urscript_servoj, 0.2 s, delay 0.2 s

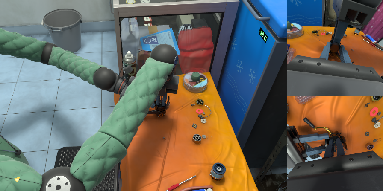R joints 78 18 -76 78 -104 97 -15, 888 28 579, 0 0 -100, 96 -29 0, 10. L joints 38 32 -48 111 9 -44 -139, 862 42 569, 87 -43 -25, -45 -89 0, 30. Torso joints 296. Camera 752 -666 1336, 7 69 -72, 99 -10 0
servoj([1.3570, 0.3127, -1.3291, 1.3629, -1.8157, 1.6857, -0.2684]) # right
rq_move(231) # right
servoj([0.6566, 0.5622, -0.8343, 1.9339, 0.1509, -0.7626, -2.4317]) # left
rq_move(185) # left
set_torso([0.296])

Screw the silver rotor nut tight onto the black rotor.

servoj([1.3122, 0.2985, -1.2558, 1.3604, -1.8753, 1.7343, 0.6383]) # right
rq_move(238) # right
servoj([0.6579, 0.5619, -0.8357, 1.9326, 0.1527, -0.7631, -2.4326]) # left
rq_move(207) # left
